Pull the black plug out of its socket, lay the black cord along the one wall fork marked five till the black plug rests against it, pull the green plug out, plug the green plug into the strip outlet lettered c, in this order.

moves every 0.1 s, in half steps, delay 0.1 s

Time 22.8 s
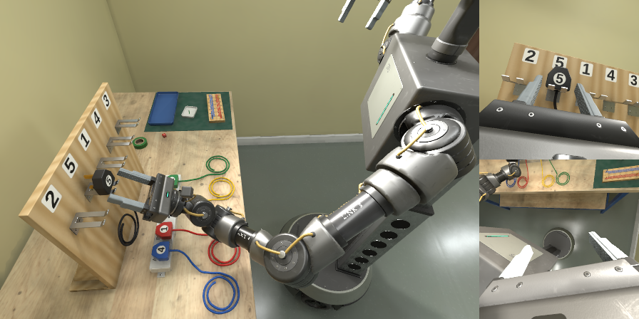C546 R592558454465590474462512592110e673508513 L433609331417445495494500600064e534630295

L534540516498520464500
L527540523498518462500
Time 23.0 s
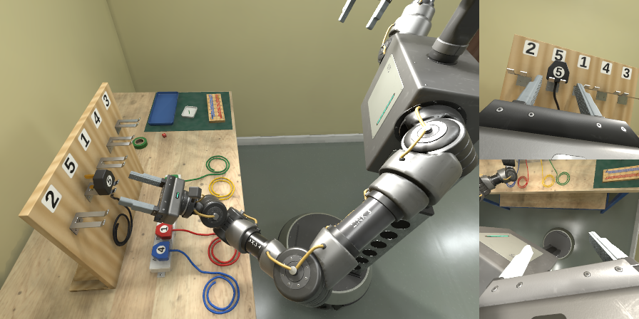C546 R592558454465590474462512592110e673508513 L438612332410456500500501600064e538627287

L522540534498514460500
L515540545496512460500
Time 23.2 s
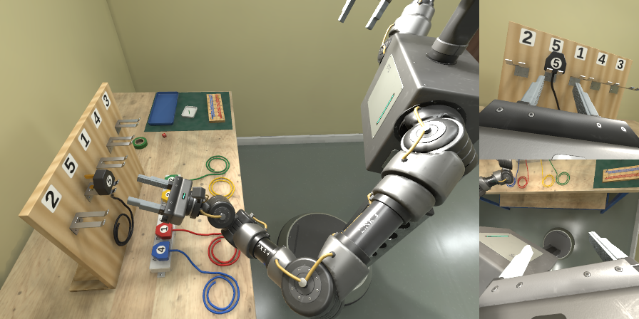C546 R592558454465590474462512592110e673508513 L441616334406468506506501600056e540624281

L510540553496510460500
L506540556494508460500
